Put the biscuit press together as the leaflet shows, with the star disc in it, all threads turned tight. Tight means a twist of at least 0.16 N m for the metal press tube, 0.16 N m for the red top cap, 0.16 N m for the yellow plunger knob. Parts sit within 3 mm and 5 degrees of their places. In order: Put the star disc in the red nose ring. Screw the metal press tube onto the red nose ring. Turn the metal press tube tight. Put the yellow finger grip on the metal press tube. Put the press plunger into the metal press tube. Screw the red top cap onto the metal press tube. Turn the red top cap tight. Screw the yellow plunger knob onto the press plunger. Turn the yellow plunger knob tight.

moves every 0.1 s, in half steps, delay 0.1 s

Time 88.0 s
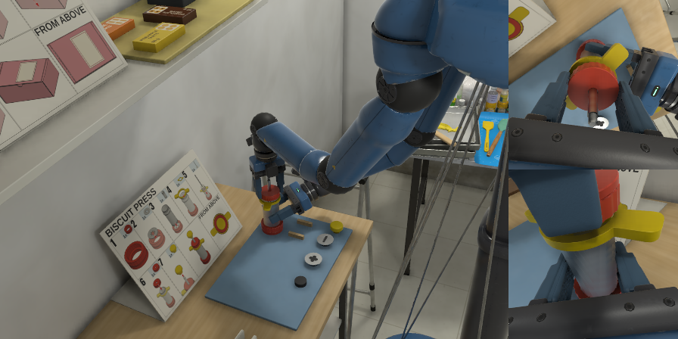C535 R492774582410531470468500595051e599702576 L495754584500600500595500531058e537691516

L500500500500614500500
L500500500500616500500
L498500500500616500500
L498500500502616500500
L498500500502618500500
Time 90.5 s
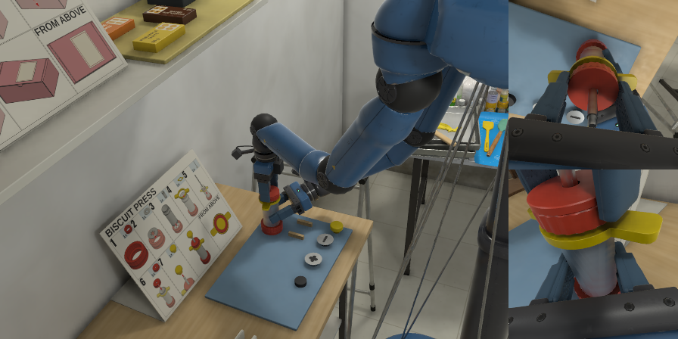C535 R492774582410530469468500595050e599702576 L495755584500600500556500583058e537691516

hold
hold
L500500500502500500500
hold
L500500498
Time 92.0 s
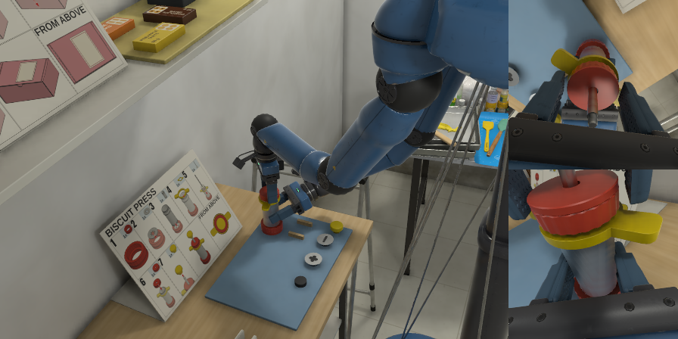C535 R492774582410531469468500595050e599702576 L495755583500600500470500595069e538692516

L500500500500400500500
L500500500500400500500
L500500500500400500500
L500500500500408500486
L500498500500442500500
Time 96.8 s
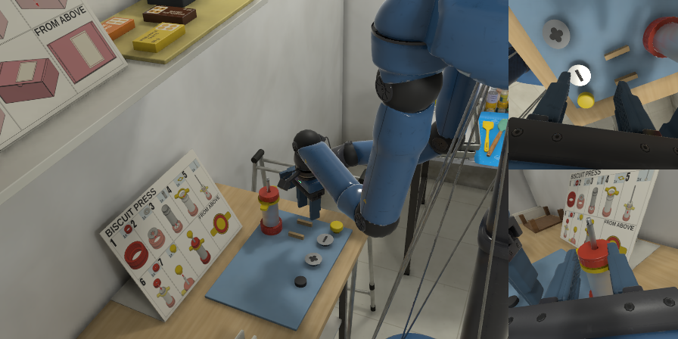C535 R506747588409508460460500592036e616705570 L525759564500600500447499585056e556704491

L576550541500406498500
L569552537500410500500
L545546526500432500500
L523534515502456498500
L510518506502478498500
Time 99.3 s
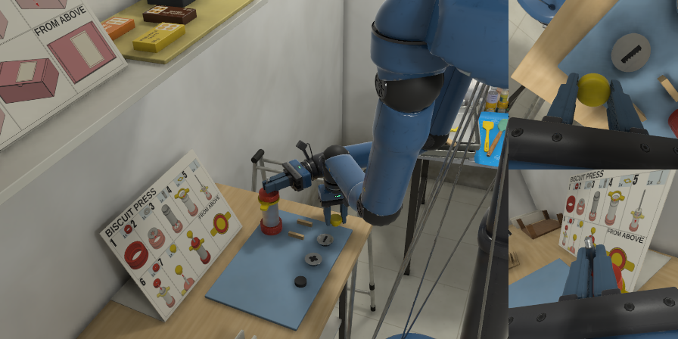C535 R492747582409507460460500592009e607704574 L543776574500600500402500480038e558702497

L434424455498394500500
L431430461498394500500
L433434471498394500500
L437438483498392500500
L438442500500392500500
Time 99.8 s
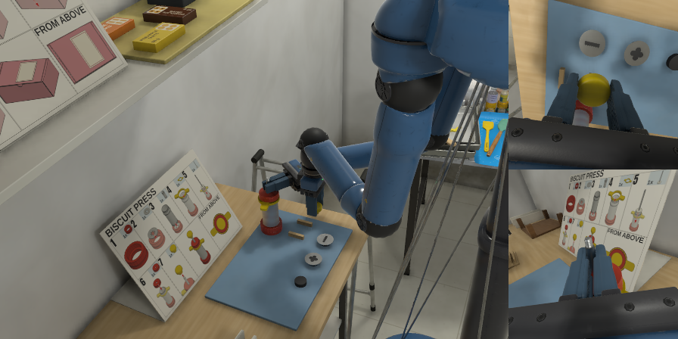C535 R492747582409507460460500592009e607704573 L526756564500600500465500406038e557704490

L441446514500392500500
L445452522498394500500
L449456532498394500500
L450460540500394500500
L450460546500394502500
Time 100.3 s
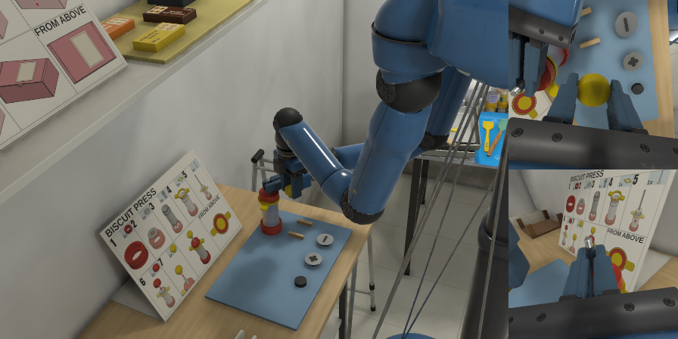C535 R492747582409507460460500592009e607704573 L510741568501600500562499422038e549700500

L452462548500394502500
L456466548502396500500
L458472544502402500500
L469486531500424500500
L483498517500450502500
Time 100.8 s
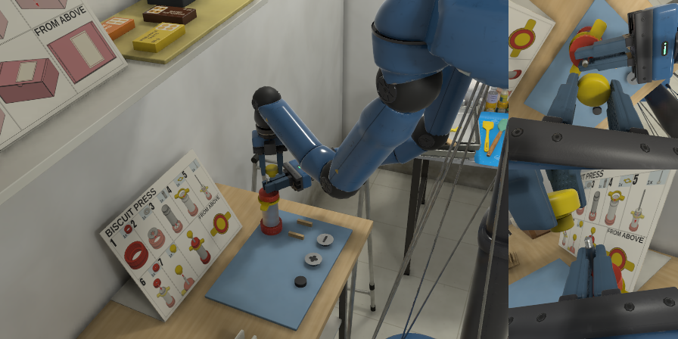C535 R492747582409507460460500592009e607704573 L496731582500600500599500517038e537691516

L494502508500474502500
hold
hold
L500512498
L500524498
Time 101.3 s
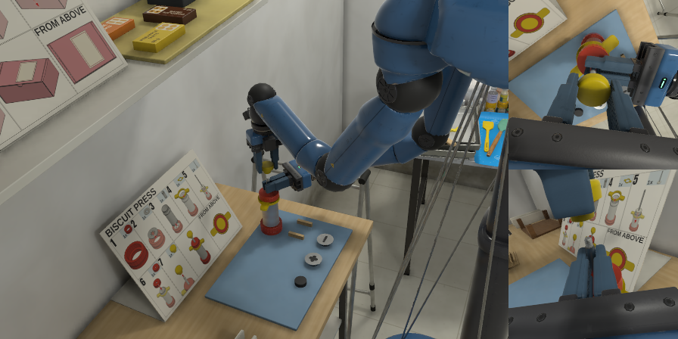C535 R492747582409507460460500592009e607704574 L495732583500600500594500533038e537690517

L500524500
L498520502
L500518500
L500514500
L500508500
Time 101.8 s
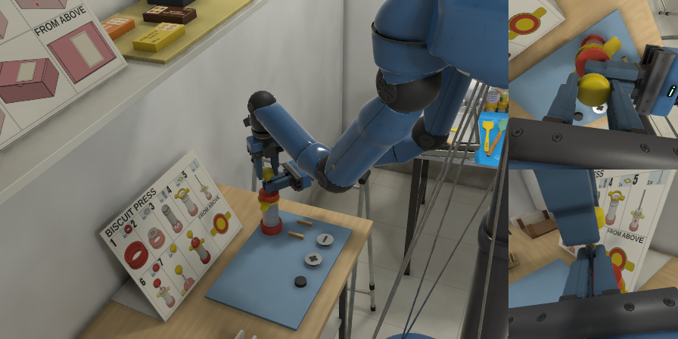C535 R492747582409507460460500592009e607704573 L495738583500600500594500533038e537691516

hold
hold
L500506500500548500500
L500506498500598500500
L500506498500616500500
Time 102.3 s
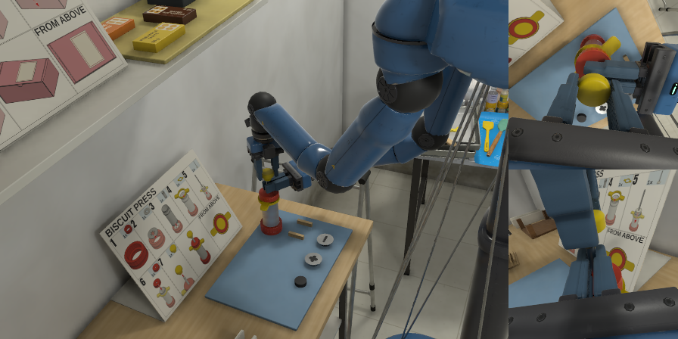C535 R492747582409507460460500592009e607704574 L495738583500600500598500519038e537691516

L500506498500618500500
L500504500500618500500
L500504500500618500500
L500504500500618500500
L500504498500620500500
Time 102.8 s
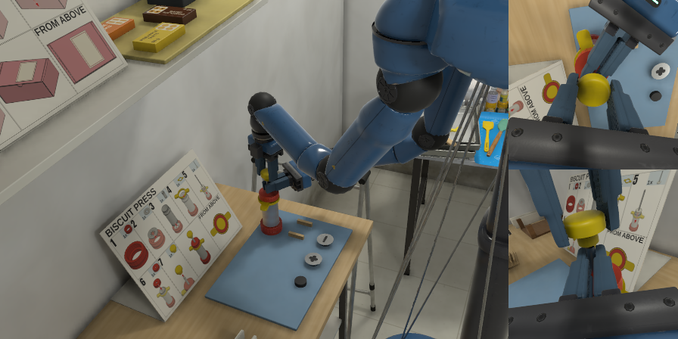C535 R492747582409507460460500592009e607704573 L495738583500600500561500420038e537691516

L500504498500620500500
L500504500500618500500
L500504500500618500500
L500502500500618500500
L500502500500618500500
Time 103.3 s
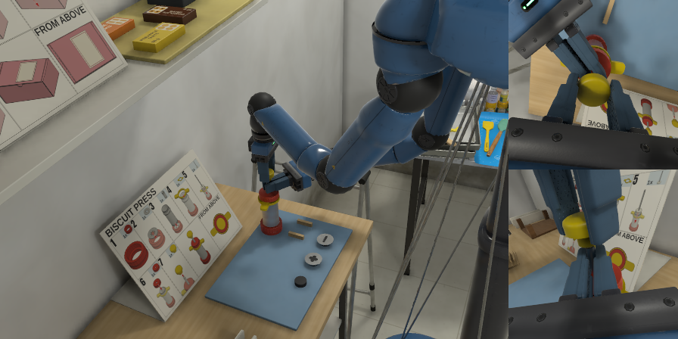C535 R492747582409507460460500592009e607704573 L495738583500600500445500417038e537691516

L500502500500618500500
L500502500500618502500
L500502500500620502500
L498502500500618500500
L498502500500618500500
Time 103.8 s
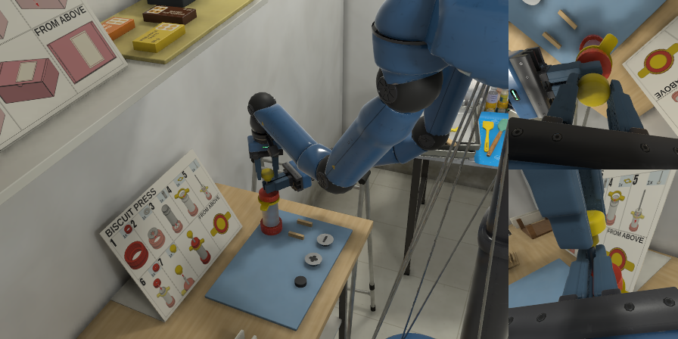C535 R492747582409507460460500592009e607704573 L495738583500600500400500503038e537691516

L500500500500618502500
L500500500500618502500
L500500500500616500500
L500500500500616500500
L500500500500618500500
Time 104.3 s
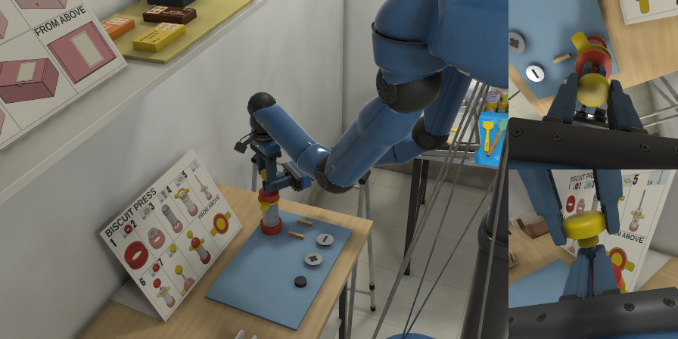C535 R492747582409507460460500592009e607704573 L495738583500600500460500592038e537691516

L500500500500618500500
L500500500500616500500
L500500500500608500510
L500498500500568500509
hold
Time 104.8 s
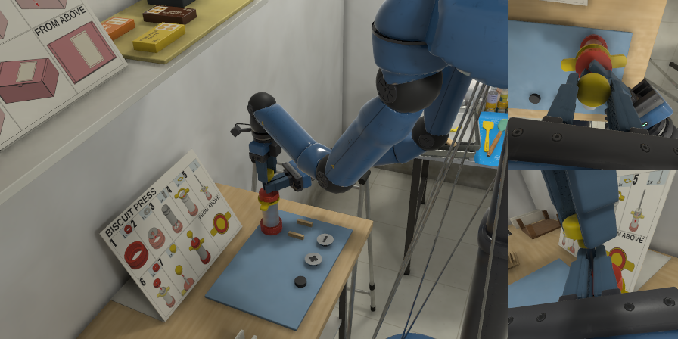C535 R492747582409507460460500592009e607704573 L495738583500600500568500574039e537691516

hold
hold
hold
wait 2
L500500498500450500500
L500500498502400500500
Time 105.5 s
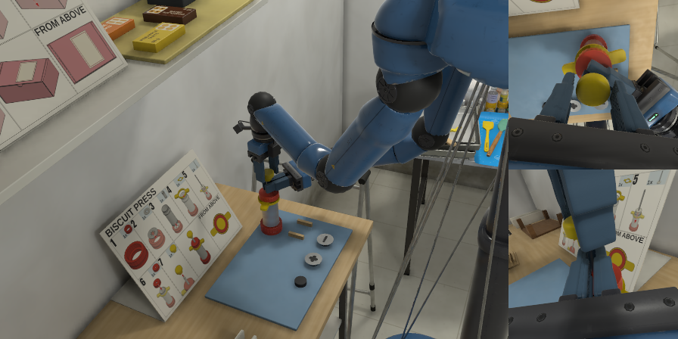C535 R492747582409507460460500592009e607704573 L495738583500600500571500571047e537691517

L500500500500386500500
L500500500500384500500
L500500500500384500500
L500500500500384500500
L500500500500384500500
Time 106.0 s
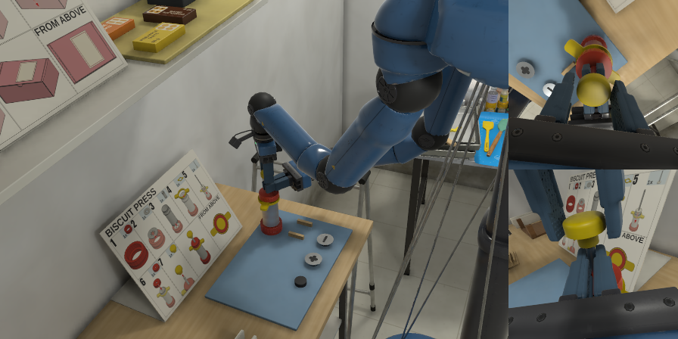C535 R492747582409507460460500592009e607704573 L495738583500600500474500597047e537691516

L500500500500384500500
L500500500500382500500
L500500500500384500500
L500500500500384500500
L500498500500382500500
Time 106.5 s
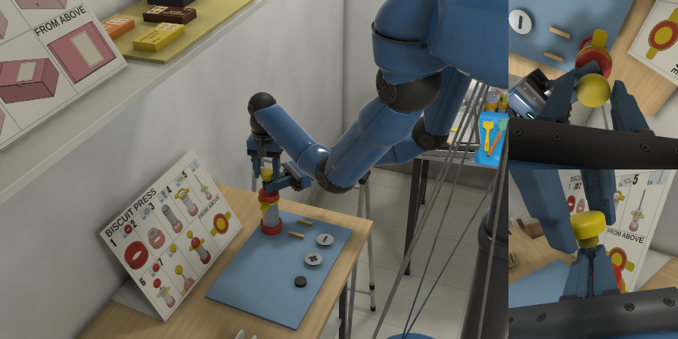C535 R492747582409507460460500592009e607704573 L495738583500600500402500519047e537691516

L500498500500384500500
L500500500500384500500
L500500500502384500500
L500500500502384500500
L500500498500382498500
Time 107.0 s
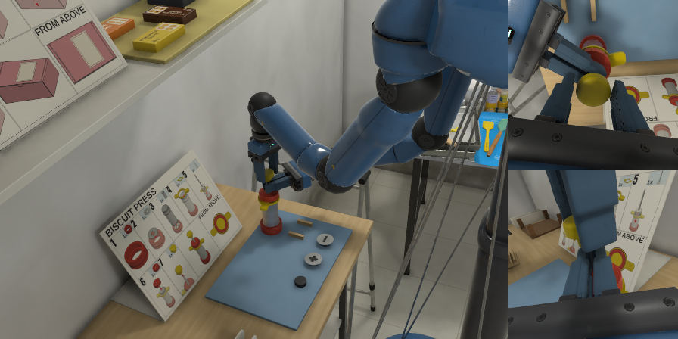C535 R492747582409507460460500592009e607704573 L495738583500600500450500413047e537691516

L500500500500382498500
L500500500500384500500
L500500500500384500500
L500498500500384500500
L500498500500384500500
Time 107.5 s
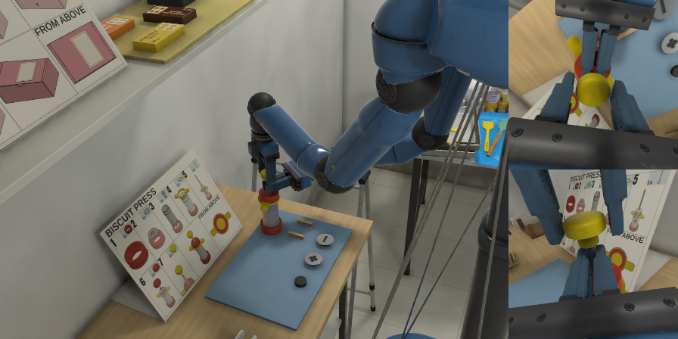C535 R492747582409507460460500592009e607704573 L495738583500600500557500418047e537691516

L500500500500384500500
L500500500500382500486
L500500500500384500500
L500500500500392500500
L500500500500432500500
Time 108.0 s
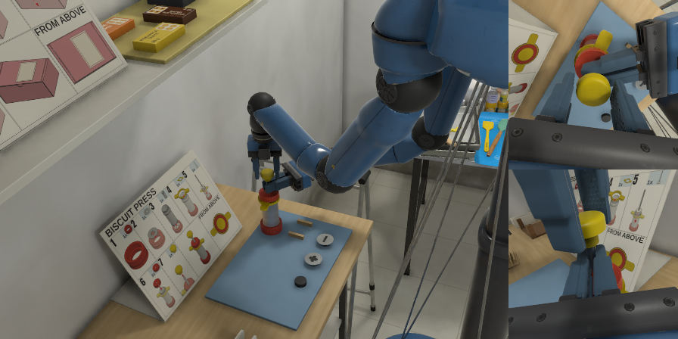C535 R492747582409507460460500592009e607704573 L495738583500600500600500504047e537691516

hold
hold
L500500500500508500500
L500500500500550500494
L500500500500594500500
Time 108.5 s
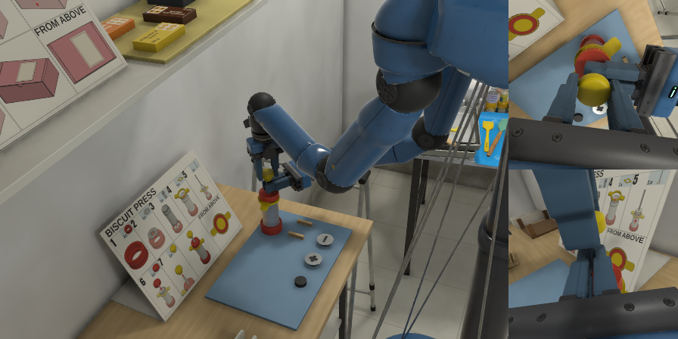C535 R492747582409507460460500592009e607704574 L495738583500600500595500531038e537691516

L500500500500612500500
L500500500500616500500
L500500500500618500500
L500500500500616500500
L500500500500616500500
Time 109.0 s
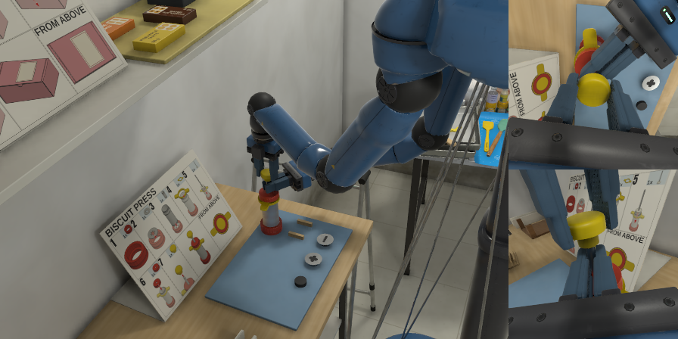C535 R492747582409507460460500592009e607704573 L495738583500600500568500427038e537691516

L500500500500618500500
L500500500500618500500
L500500500500616500500
L500500500500616500500
L500500500500616500500
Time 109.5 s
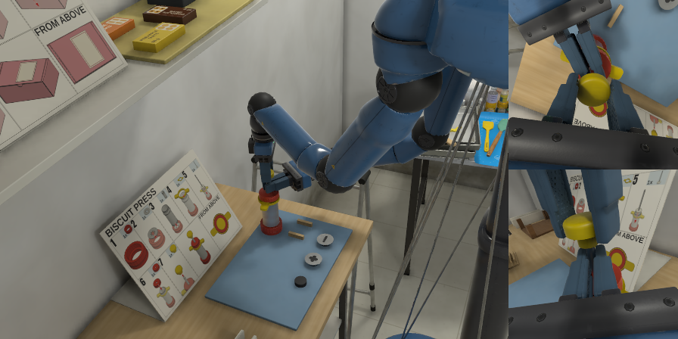C535 R492747582409507460460500592009e607704573 L495739583500600500474500403038e537691516

L500500500500618500500
L500500500500618500500
L500500500500616500500
L500500500500616500500
L500500500500616500500
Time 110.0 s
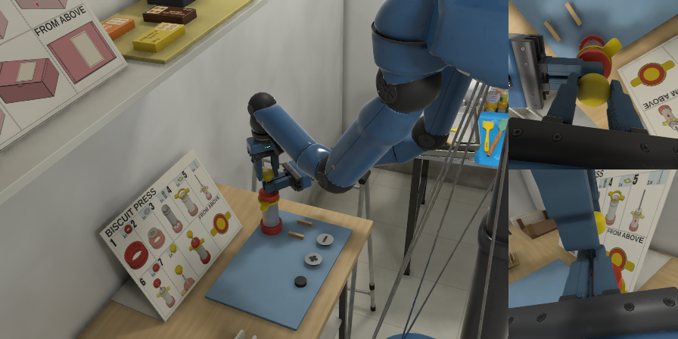C535 R492747582409507460460500592009e607704573 L495739583500600500400500492038e537691516

L500500500500618500500
L500500500500618500500
L500500500500618500500
L500500500500616500500
L500500500500616500500
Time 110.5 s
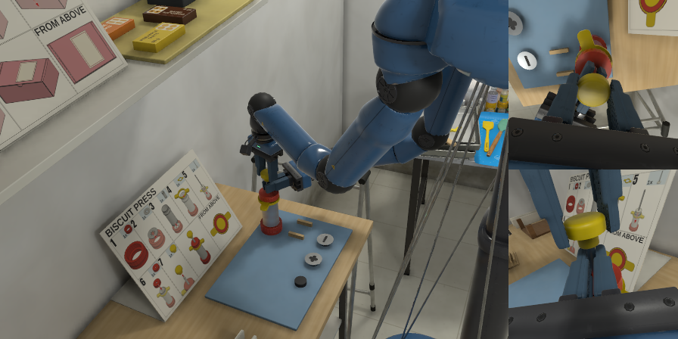C535 R492747582409507460460500592009e607704573 L495739583500600500441500581038e537691516

L500500500500616500500
L500500500500618500500
L500500500500618500500
L500500500500608500510
L500500500500566500509
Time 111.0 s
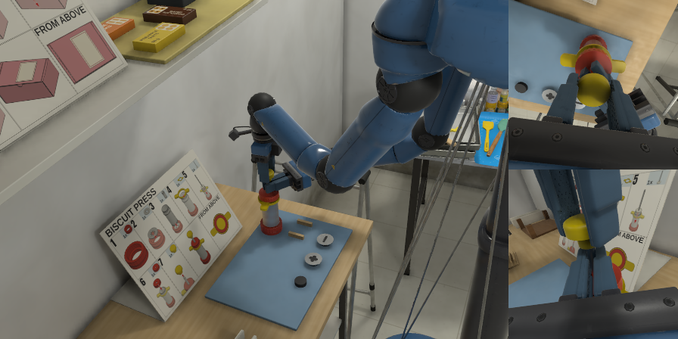C535 R492747582409507460460500592009e607704573 L495739583500600500556500583038e537691516

L500500500500522500500
L500500500500504500500
hold
hold
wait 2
L500498498500450500500
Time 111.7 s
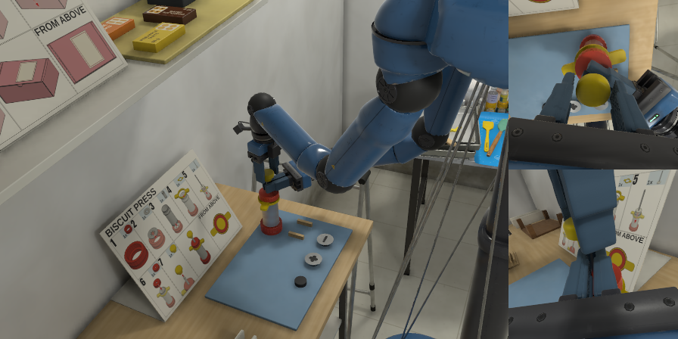C535 R492747582409507460460500592009e607704573 L495739583500600500571500571047e537691516

L500498498500400500500
L500500500500386500500
L500500500500384500500
L500500500500382500500
L500500500500384500500
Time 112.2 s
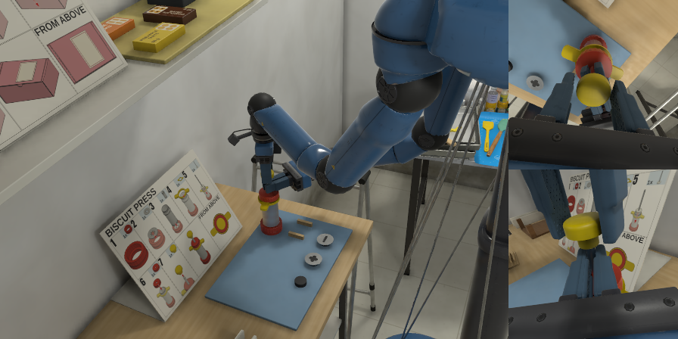C535 R492747582409507460460500592009e607704573 L495739583500600500496500600047e537691516

L500500500500384500500
L500500500500382500500
L500500500500384500500
L500500500500384500500
L500500500500384500500
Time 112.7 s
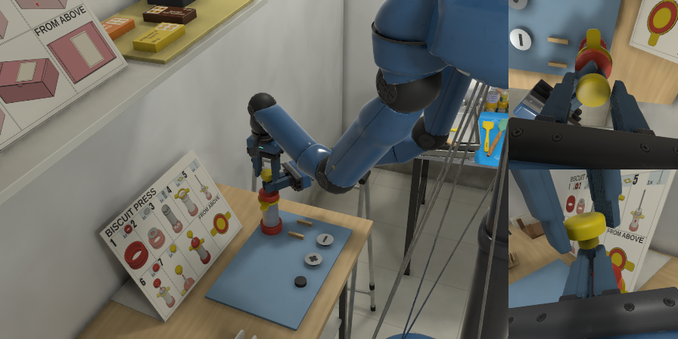C535 R492747582409507460460500592009e607704573 L495739583500600500404500530047e537691516

L500498500500384500500
L500498500500382498500
L500500500500382498500
L500500498500384500500
L500500500500384500500
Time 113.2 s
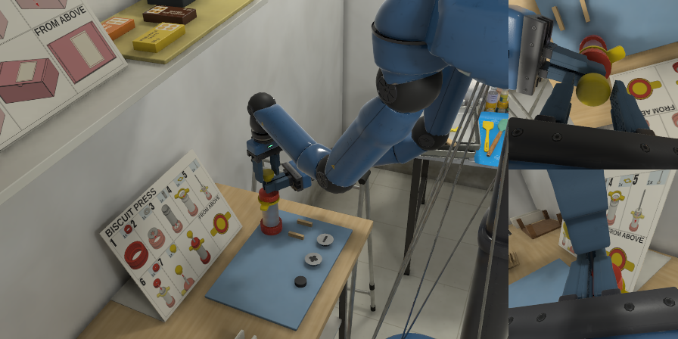C535 R492747582409507460460500592009e607704573 L495739583500600500424500434047e537691516

L500500500500384500500
L500498500500384500500
L500498500500384500500
L500500500500382500500
L500500500500382500500
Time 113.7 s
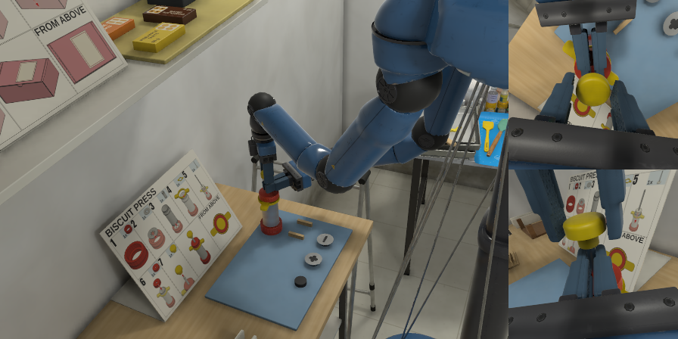C535 R492747582409507460460500592009e607704573 L495739583500600500537500407047e537691516

L500500500500384500500
L500500500500384500500
L500500500500384500486
L500500500500384500500
L500500500500392502500
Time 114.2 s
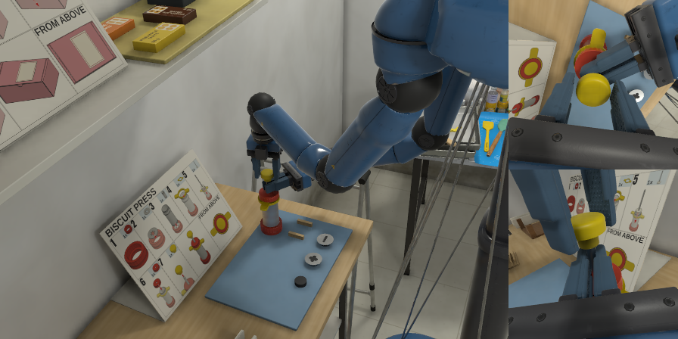C535 R492747582409507460460500592009e607704573 L495739583500600500600500493047e537691516

L500500500500432502500
hold
hold
L500498498500508500500
L500498498500550500494
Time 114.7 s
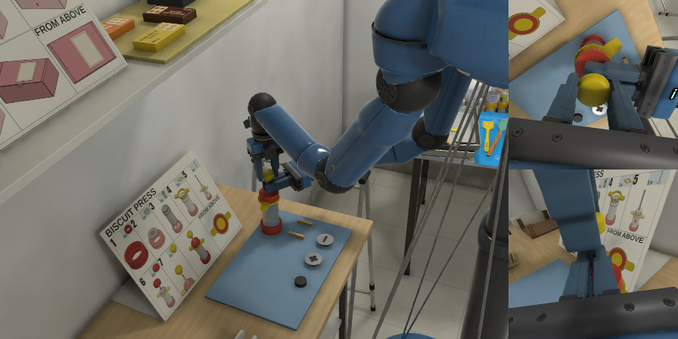C535 R492747582409507460460500592009e607704574 L495739583500600500594500533038e537691516

L500498500500594500500
L500500500500612500500
L500500500500616500500
L500498500500618500500
L500500500500616500500
